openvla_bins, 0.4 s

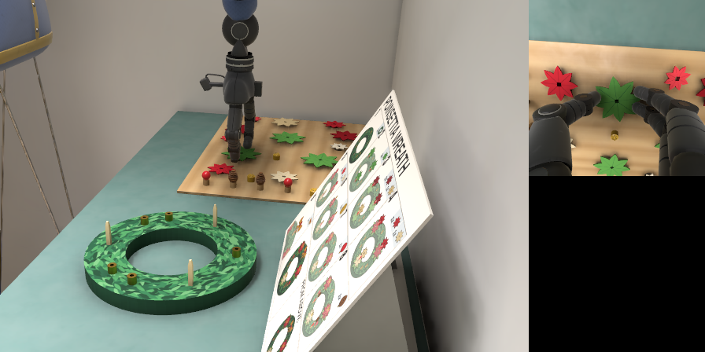R -60 -67 1279, -4 92 40, 14 -39 91, 54, tips 0 -38 177, 15 37 178, -15 38 178. Base. Camera 476, 3 -92 -40

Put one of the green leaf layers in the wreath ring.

128 128 128 128 128 128 64 128 131 127 128 126 128 128 127 128 128 128 128
